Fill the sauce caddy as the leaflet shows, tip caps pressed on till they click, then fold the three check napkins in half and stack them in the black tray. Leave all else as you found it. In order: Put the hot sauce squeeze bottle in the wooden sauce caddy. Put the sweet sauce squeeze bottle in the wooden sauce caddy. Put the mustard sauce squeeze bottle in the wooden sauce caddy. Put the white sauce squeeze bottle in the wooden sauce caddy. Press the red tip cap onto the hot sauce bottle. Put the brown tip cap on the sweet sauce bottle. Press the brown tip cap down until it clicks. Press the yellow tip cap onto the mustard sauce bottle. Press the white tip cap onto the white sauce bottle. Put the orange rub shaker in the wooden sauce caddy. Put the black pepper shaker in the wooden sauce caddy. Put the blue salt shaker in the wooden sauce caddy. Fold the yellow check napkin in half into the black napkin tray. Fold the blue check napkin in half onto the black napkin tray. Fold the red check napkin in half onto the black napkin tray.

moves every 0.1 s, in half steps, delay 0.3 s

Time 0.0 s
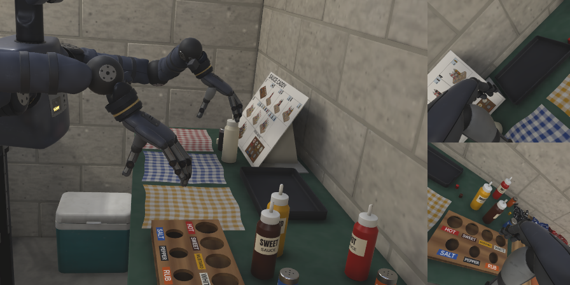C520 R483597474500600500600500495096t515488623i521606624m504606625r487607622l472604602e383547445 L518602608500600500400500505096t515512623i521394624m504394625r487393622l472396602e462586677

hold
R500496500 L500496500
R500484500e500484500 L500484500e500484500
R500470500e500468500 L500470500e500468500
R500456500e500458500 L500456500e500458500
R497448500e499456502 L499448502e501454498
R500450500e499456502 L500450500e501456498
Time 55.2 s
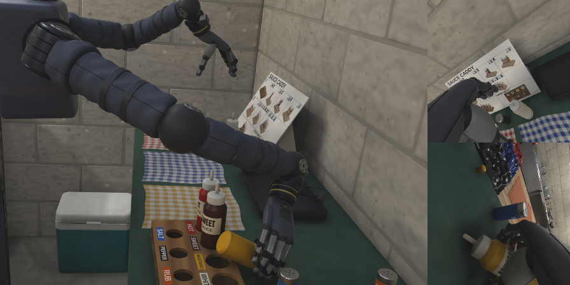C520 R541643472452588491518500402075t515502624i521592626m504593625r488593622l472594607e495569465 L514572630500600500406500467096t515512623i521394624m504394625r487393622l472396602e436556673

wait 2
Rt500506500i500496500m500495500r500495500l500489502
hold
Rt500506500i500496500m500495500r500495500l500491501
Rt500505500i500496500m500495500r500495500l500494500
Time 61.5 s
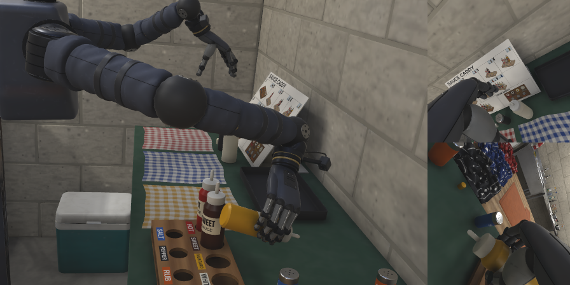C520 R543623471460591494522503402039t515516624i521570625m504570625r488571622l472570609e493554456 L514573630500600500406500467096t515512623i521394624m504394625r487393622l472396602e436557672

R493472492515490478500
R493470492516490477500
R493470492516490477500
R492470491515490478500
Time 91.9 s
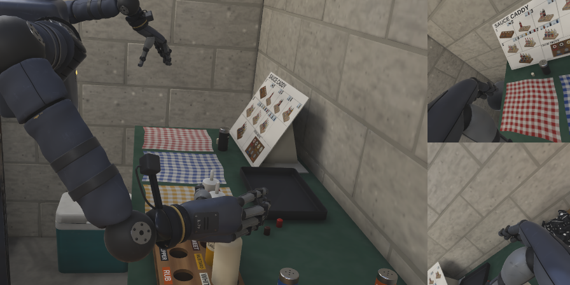C520 R519588441526510596596491475096t515489623i521603625m504604626r488605622l473603603e434531420 L460576672500600500422500437096t515512623i521394624m504394625r487393622l472396602e367545687

hold
hold
R500502500
hold
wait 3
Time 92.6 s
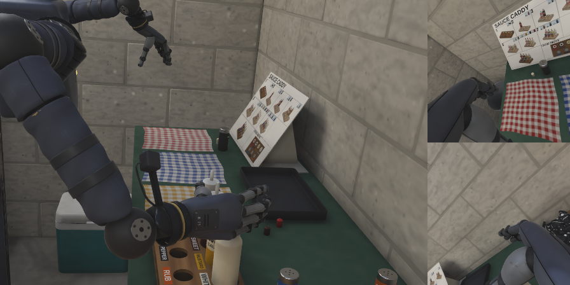C520 R519587441526510596596491474096t515489623i521603625m504604626r488605622l473603603e434530420 L460576672500600500422500437096t515512623i521394624m504394625r487393622l472396602e367545687

Ri498502499m500486499r500493501l500499501
Rt500499500i496503499m501456485r500462495l500483505
Ri495503499m502444461r501442473l505451498
Rt500499500m502461454r502449448l507439472
Rm502485467r501475455l504460454
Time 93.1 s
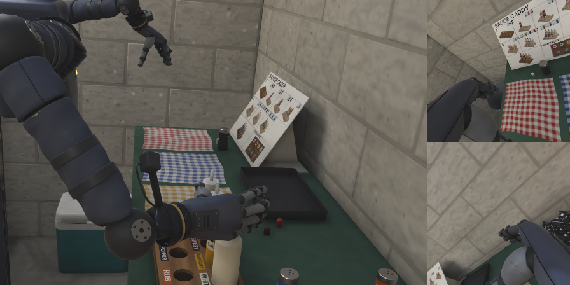C520 R519588441526510596596491474094t515489623i519602625m504594625r488599623l473602604e434531420 L460576672500600500422500437096t515512623i521394624m504394625r487393622l472396602e367545687

Rr501495474l501486464
Rm500499495r501500495l500500482
Rr500500498l501500497
Rr500500498l501500498
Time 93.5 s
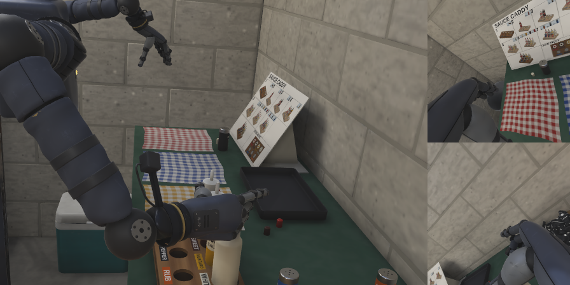C520 R519588441526510596596491474071t515488623i515603624m506544577r489540572l478538570e434531420 L460576672500600500422500437096t515512623i521394624m504394625r487393622l472396602e367545687

Rl501500498
Rl500501498
Rr500501499
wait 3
R505498504496502499500t500513501i499492501
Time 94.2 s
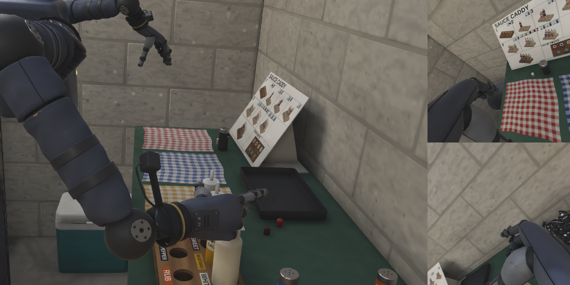C520 R519588441526510596596491474070t515488623i515603624m506543574r490540566l479539560e434531420 L460576672500600500422500437096t515512623i521394624m504394625r487393622l472396602e367545687

R510496510490504500500t500516501i499488501
R514494514486508502500t500514500i500490500
R519494518483510502500t500512500i500495499
R524492521480512500500t500514500i500492499
R529492525476514499500t500514500i500489500
R532492528473518499500t500512500i500489500
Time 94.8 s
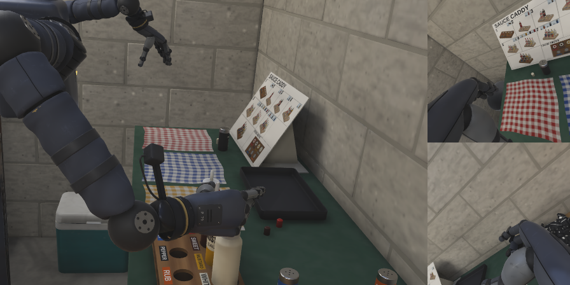C520 R521587442529516594595490472049t515503624i515591626m506543574r490540566l479539560e432529420 L460576672500600500422500437096t515512623i521394624m504394625r487393622l472396602e367545687

R534490532470520499500t500503500i500488500
R534490534467520500500t500501500i500495500
R532490533469518501500t500501500i500494500
R525494523479514501500t500503500
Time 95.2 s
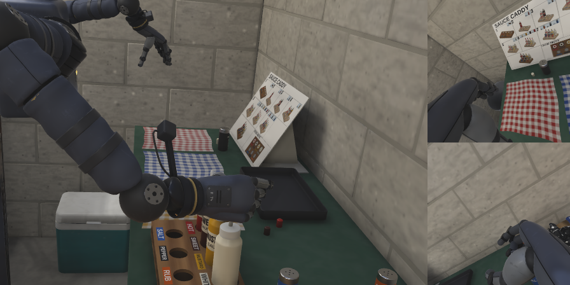C520 R527586447539531587592484464028t515519624i515580626m506543574r490541566l479539560e428526420 L460576672500600500422500437096t515512623i521394624m504394625r487393622l472396602e367545687

R516498512487508500500t501505499i501491498r500500499l500500499
R510500510490506500500t500501500i500499500e488530496
R507498511490504500500i500501500e477546494
R504498508492504501500l501500500e464574494
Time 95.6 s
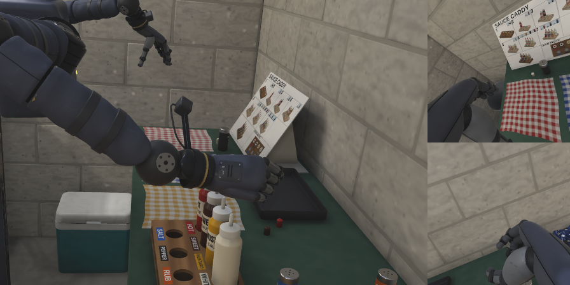C520 R534585453549548573587476457022t515521624i515572626m506543574r490541566l479539560e423529420 L460576672500600500422500437096t515512623i521394624m504394625r487393622l472396602e367545687

R507498508492504501500e466592498 Le500500500
R512498514490506500500r500500501e479602504
R520498523484508500500e493608509
R523500536482506504500e514600514
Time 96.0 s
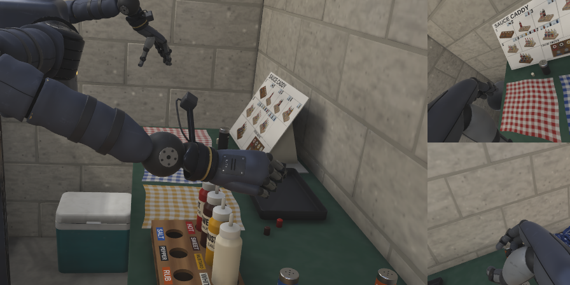C520 R536585455551553568586473456020t515522624i515571625m506543574r490540566l478539559e418539418 L460576672500600500422500437096t515512623i521394624m504394625r487393622l472396602e367545687

R525498543478504505500e533566510
R525500553473496512500e551514500
R524504563472490516500
R524508570472488519500
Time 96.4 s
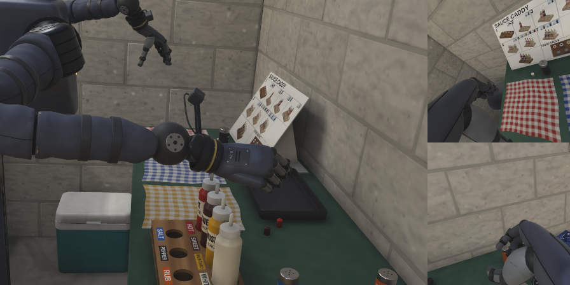C520 R540585459554560559584470455020t515522624i515571625m506543574r490540566l479539559e416561420 L460576672500600500422500437096t515512623i521394624m504394625r487393622l472396602e367544687

R523512571472488519500
R521512573471488520500
R521512573471488520500
R521512573472488519500
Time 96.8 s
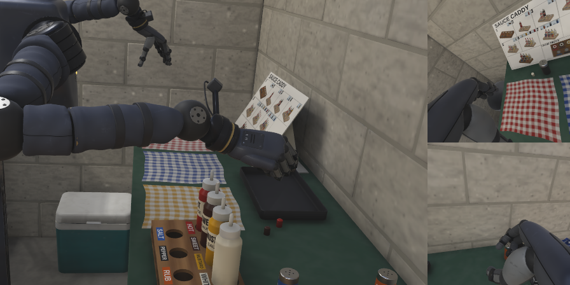C520 R544587472543576548589471466020t515522624i515571625m506543574r490540566l479539559e430559420 L460576672500600500422500437096t515512623i521394624m504394625r487393622l472396602e367544687

R521514573472488519500
R521512573472486519500
R521512573472486519500
R521514573472488519500
